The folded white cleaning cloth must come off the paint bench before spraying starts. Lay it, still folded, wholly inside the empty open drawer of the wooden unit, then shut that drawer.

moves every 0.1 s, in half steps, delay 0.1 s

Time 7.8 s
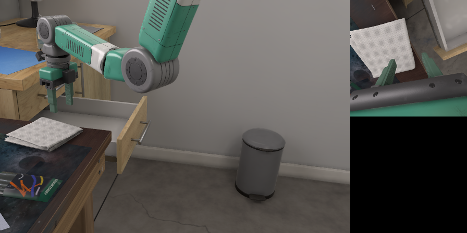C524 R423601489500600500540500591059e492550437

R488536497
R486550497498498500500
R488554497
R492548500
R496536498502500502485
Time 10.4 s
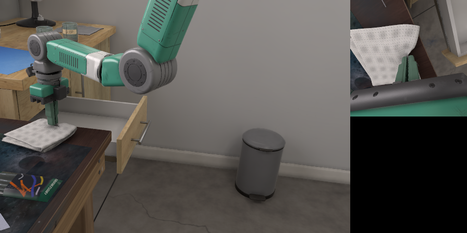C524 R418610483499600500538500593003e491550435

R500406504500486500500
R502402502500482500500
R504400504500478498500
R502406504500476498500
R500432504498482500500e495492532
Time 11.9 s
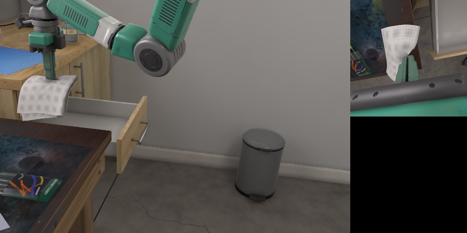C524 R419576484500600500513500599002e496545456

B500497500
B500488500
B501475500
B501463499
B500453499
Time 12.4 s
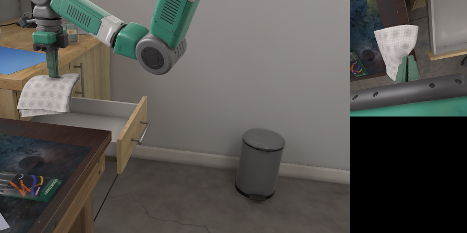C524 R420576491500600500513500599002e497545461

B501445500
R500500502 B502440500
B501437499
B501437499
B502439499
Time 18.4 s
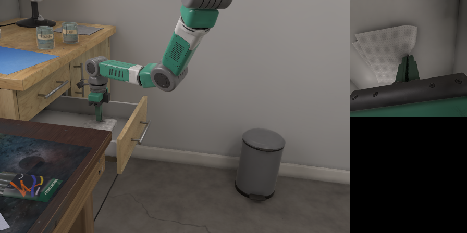C524 R432654581500600500513500599002e503582532

R501530512
R502518506
R500506502
hold
hold
R500500500500500500538
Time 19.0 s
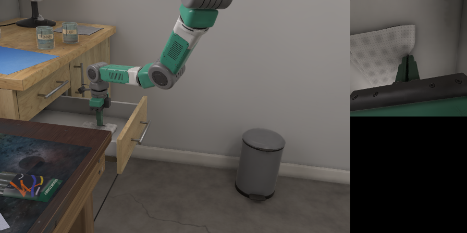C524 R432660583500600500513500599002e500580533

hold
hold
hold
hold
hold
R504484498
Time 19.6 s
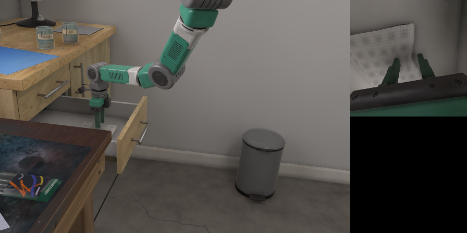C524 R432660583500600500513500599040e500580533

R506464498e520506501
R512438499500500502500e530510499
R518420499
R528410495500500504500
R538408492500500504500
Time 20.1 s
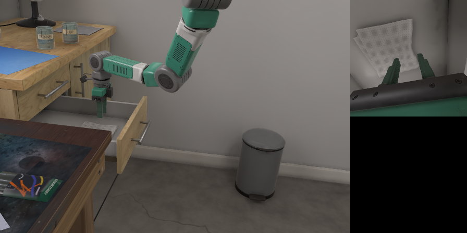C524 R434648582499600500513500599040e506582532

R559420485500500506500
R575438480502500508500
R589464474502500510500
R595482472500500510500
R599492471500500510500
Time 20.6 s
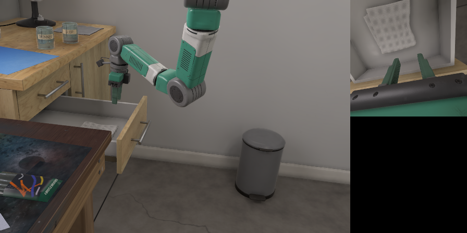C524 R453629577490600502513500599040e517591520

R599498471502500508500
R599502471502500508500
R599504471502500510500
R599508471502500510500
R595518470500500508500e474500421
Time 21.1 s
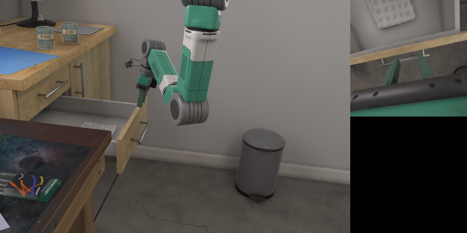C524 R476628571481598503513500599040e519597493

R579540478500500506500
R557564485500500504500
R531582489500500502500
R512588495
R500586498
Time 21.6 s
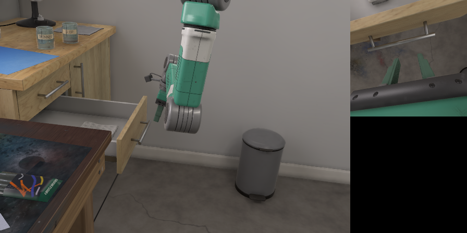C524 R493640565475597503513501599040e514596478

R498580500
R500564500
R500544500502500500500e494498500
R500522500
R498506500
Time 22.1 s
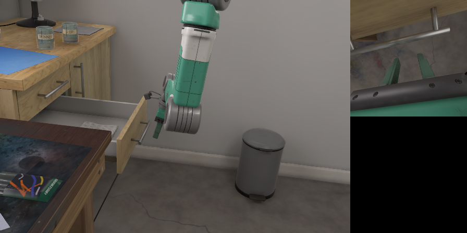C524 R493659565475597503513500599040e514596477

hold
hold
R486500501
R470502505
R460502506
R454502508
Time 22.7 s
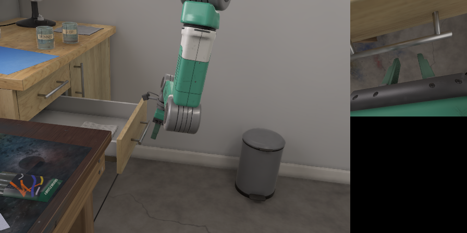C524 R491660565475597503513500599040e514596477

R438504507500500504500
R422502508502500508500
R399500511501500514500
R391500513501500514500
R393500513501500514500
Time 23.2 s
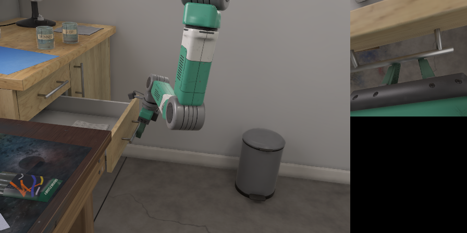C524 R476661567472596504513500599040e516597483

R391500515503500514500
R391498515503500516500
R391498515501500516500
R393498513501500514500e508490578
R393498513503500514500
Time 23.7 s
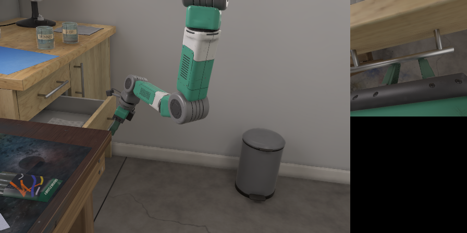C524 R445661571459591505513500599040e519596498

R393498515503500516500
R391498515501500516500
R391498515501500514500
R391496515501500514500
R403498513502500510500
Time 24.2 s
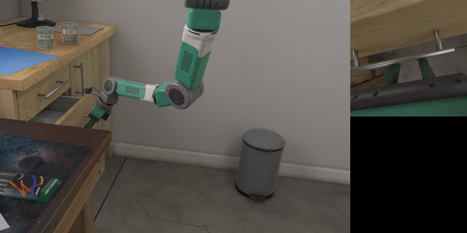C524 R421661575449586507513500599040e514590520

R415498512
R431498511502500502500
R446498507
R460498506
R468498504
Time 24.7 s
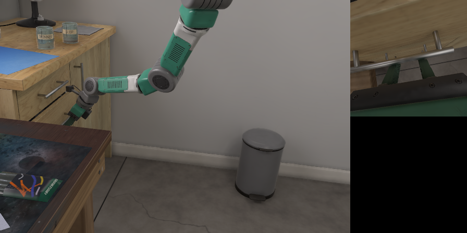C524 R397661578444583508513500599040e499581531

R480498503
hold
hold
R512492499500500500510
R530486495500500500535
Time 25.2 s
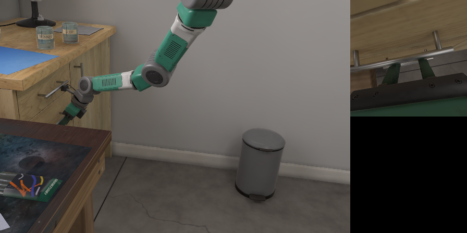C524 R393661578444583508513500599040e494578533

R554478493e569534481
R568472491498500500536
R574468491
R570470491500500500513
R555476491
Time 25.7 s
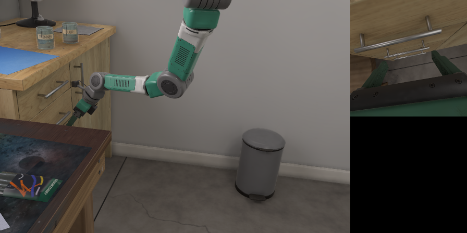C524 R407655577444583507513500599100e510587526

R536484494
R518492499
hold
hold
hold
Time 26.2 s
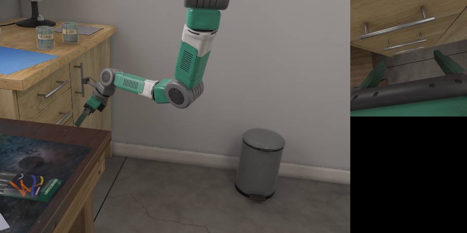C524 R415651576444583508513500599110e516591518

hold
hold
R500500498
hold
hold
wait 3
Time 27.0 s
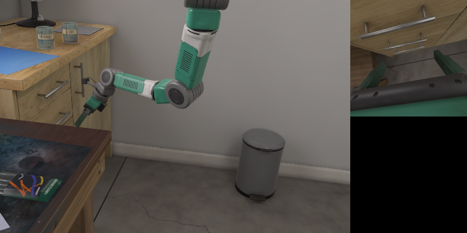C524 R415651575444583507513500599110e516591518

hold
hold
hold
hold
hold
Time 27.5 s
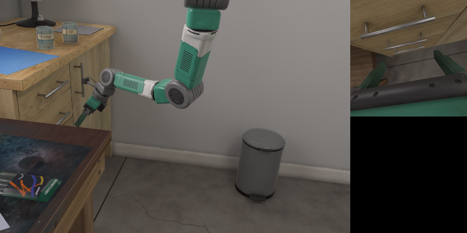C524 R415651575444583507513500599110e516591518

done
